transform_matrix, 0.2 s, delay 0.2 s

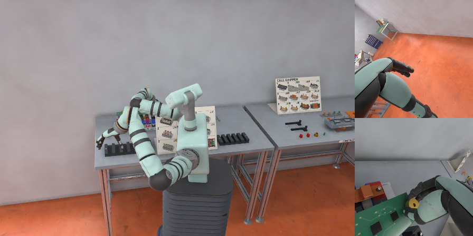R 287 -608 129, 0 0 -100, -78 -62 0, 15, tips 15 30 103, 21 56 105, 4 61 105. L 399 299 456, 0 0 -100, -100 0 0, 81, tips 13 10 103, 18 -89 104, 3 -90 105. Base. Camera 88 1380 1287, 2 -85 -52, -100 -4 4
right matrix: 0.625 -0.781 0.003 0.287 -0.781 -0.625 0.002 -0.608 0.000 -0.004 -1.000 0.129; gripper: 0.015; thumb: 0.015 0.030 0.103; index: 0.021 0.056 0.105; middle: 0.004 0.061 0.105
left matrix: -0.001 -1.000 0.003 0.399 -1.000 0.002 0.004 0.299 -0.004 -0.003 -1.000 0.456; gripper: 0.081; thumb: 0.013 0.010 0.103; index: 0.018 -0.089 0.104; middle: 0.003 -0.090 0.105
base: 0.000 0.000 0.000

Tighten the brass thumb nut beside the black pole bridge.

right matrix: 0.395 -0.919 0.001 0.286 -0.919 -0.395 0.000 -0.609 0.001 -0.001 -1.000 0.129; gripper: 0.000; thumb: 0.016 0.054 0.091; index: 0.018 0.040 0.099; middle: 0.005 0.045 0.099
left matrix: -0.001 -1.000 0.002 0.399 -1.000 0.001 0.004 0.299 -0.004 -0.002 -1.000 0.456
